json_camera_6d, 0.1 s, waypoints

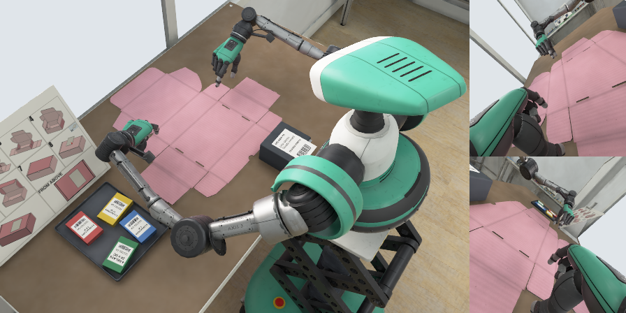R -33 -267 1586, -19 75 63, -56 44 -70, 50, tips 16 2 124, 16 91 126, 6 44 74, -10 40 66, -22 39 60. L -259 -39 1409, 7 36 93, -38 87 -31, 49, tips 16 -3 124, 15 -91 126, 6 -44 74, -10 -40 66, -21 -39 60. Base. Camera 1164, 3 -59 -80
{"right": {"position": [-0.033, -0.267, 1.586], "rotation": [0.806, 0.487, -0.337, -0.560, 0.443, -0.700], "gripper": 0.050, "thumb": [0.016, 0.002, 0.124], "index": [0.016, 0.091, 0.126], "middle": [0.006, 0.044, 0.074], "ring": [-0.010, 0.040, 0.066], "little": [-0.022, 0.039, 0.060]}, "left": {"position": [-0.259, -0.039, 1.409], "rotation": [0.923, 0.328, -0.200, -0.378, 0.871, -0.313], "gripper": 0.049, "thumb": [0.016, -0.003, 0.124], "index": [0.015, -0.091, 0.126], "middle": [0.006, -0.044, 0.074], "ring": [-0.010, -0.040, 0.066], "little": [-0.021, -0.039, 0.060]}, "base": [0.000, 0.000, 0.000]}

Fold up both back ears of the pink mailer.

{"right": {"position": [-0.033, -0.272, 1.592], "rotation": [0.806, 0.486, -0.337, -0.560, 0.444, -0.700], "gripper": 0.050, "thumb": [0.015, 0.003, 0.124], "index": [0.016, 0.091, 0.126], "middle": [0.006, 0.044, 0.075], "ring": [-0.009, 0.040, 0.066], "little": [-0.021, 0.039, 0.060]}, "left": {"position": [-0.259, -0.033, 1.407], "rotation": [0.813, 0.482, -0.326, -0.566, 0.786, -0.250], "gripper": 0.049, "thumb": [0.015, -0.003, 0.124], "index": [0.015, -0.090, 0.126], "middle": [0.006, -0.044, 0.073], "ring": [-0.010, -0.041, 0.066], "little": [-0.021, -0.039, 0.060]}, "base": [0.001, 0.000, 0.000]}
